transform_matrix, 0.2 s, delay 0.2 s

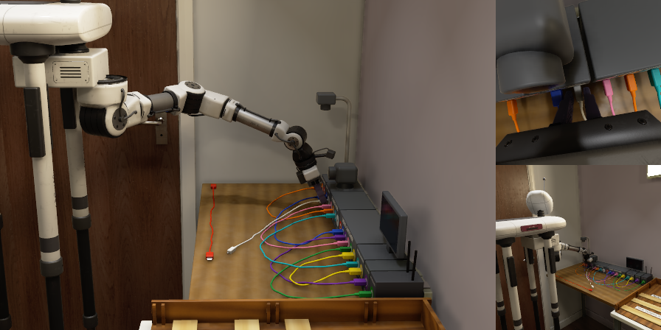R 883 246 51, 43 1 -90, 1 -100 -1, 20. Base. Camera 590 -1668 728, 2 96 -28, 100 -2 1
matrix: 0.904 0.007 0.427 0.883 0.003 -1.000 0.011 0.246 0.427 -0.008 -0.904 0.051; gripper: 0.020
base: 0.000 0.000 0.000

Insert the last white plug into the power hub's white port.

matrix: 0.896 -0.130 0.424 0.853 -0.120 -0.991 -0.051 0.224 0.427 -0.005 -0.904 0.083; gripper: 0.024
